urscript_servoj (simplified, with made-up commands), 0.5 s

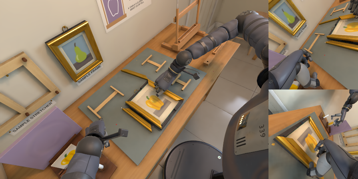R joints 52 72 -79 123 69 -33 -36, 430 -211 44, 34 -5 -94, 17 99 1, 25, tips 17 19 107, 16 75 108, 6 43 73, -10 41 61, -22 40 57. L joints 106 46 -127 108 72 -29 33, 538 151 109, 0 0 -100, -76 65 0, 25, tips 16 -19 107, 17 -75 108, 6 -44 74, -10 -40 66, -21 -39 60. Torso joints 669. Base. Camera 279 223 691, 37 -47 -80, -87 -48 -11
right: servoj([0.9062, 1.2615, -1.3824, 2.1529, 1.2074, -0.5824, -0.6255])
right: rq_move(188)
right: set_thumb([0.017, 0.019, 0.107])
right: set_index([0.016, 0.075, 0.108])
right: set_middle([0.006, 0.043, 0.073])
right: set_ring([-0.010, 0.041, 0.061])
right: set_little([-0.022, 0.040, 0.057])
left: servoj([1.8546, 0.8063, -2.2176, 1.8922, 1.2502, -0.5071, 0.5835])
left: rq_move(188)
left: set_thumb([0.016, -0.019, 0.107])
left: set_index([0.017, -0.075, 0.108])
left: set_middle([0.006, -0.044, 0.074])
left: set_ring([-0.010, -0.040, 0.066])
left: set_little([-0.021, -0.039, 0.060])
set_torso([0.669])
set_base([0.000, 0.000, 0.0000])

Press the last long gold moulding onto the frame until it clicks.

right: servoj([0.9250, 1.2349, -1.4453, 2.1175, 1.1746, -0.5446, -0.6118])
right: rq_move(187)
right: set_thumb([0.016, 0.019, 0.107])
right: set_middle([0.006, 0.043, 0.074])
right: set_ring([-0.010, 0.041, 0.065])
right: set_little([-0.021, 0.040, 0.059])
left: servoj([1.8545, 0.8009, -2.2180, 1.8837, 1.2634, -0.5057, 0.5737])
left: set_index([0.017, -0.075, 0.107])
left: set_ring([-0.010, -0.041, 0.066])
set_torso([0.668])
set_base([0.000, 0.000, 0.0003])
